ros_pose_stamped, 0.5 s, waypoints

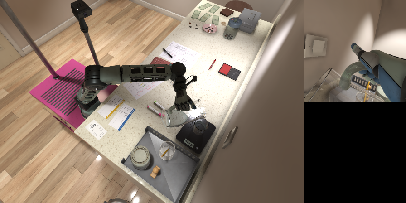R 984 61 265, 69 -26 -67, 17 -85 51, 0, tips 56 80 66, 18 34 56, 4 34 48, -11 35 47, -24 37 53. Camera 1045 -367 1001, -29 44 -85, 83 56 1
pose: {position: {x: 0.9836, y: 0.0612, z: 0.2652}, orientation: {x: 0.897, y: 0.177, z: 0.344, w: 0.214}}
gripper: {position: 0.0000}
thumb: {thumb_x: 0.0555, thumb_y: 0.0800, thumb_z: 0.0663}
index: {index_x: 0.0183, index_y: 0.0335, index_z: 0.0563}
middle: {middle_x: 0.0039, middle_y: 0.0342, middle_z: 0.0476}
ring: {ring_x: -0.0106, ring_y: 0.0348, ring_z: 0.0466}
little: {little_x: -0.0239, little_y: 0.0375, little_z: 0.0526}

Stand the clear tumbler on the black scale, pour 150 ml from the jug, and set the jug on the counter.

pose: {position: {x: 0.9664, y: 0.1037, z: 0.2756}, orientation: {x: 0.858, y: 0.150, z: 0.476, w: 0.120}}
thumb: {thumb_x: 0.0545, thumb_y: 0.0801, thumb_z: 0.0669}
index: {index_x: 0.0191, index_y: 0.0353, index_z: 0.0538}
middle: {middle_x: 0.0047, middle_y: 0.0366, middle_z: 0.0443}
ring: {ring_x: -0.0107, ring_y: 0.0375, ring_z: 0.0450}
little: {little_x: -0.0242, little_y: 0.0382, little_z: 0.0525}
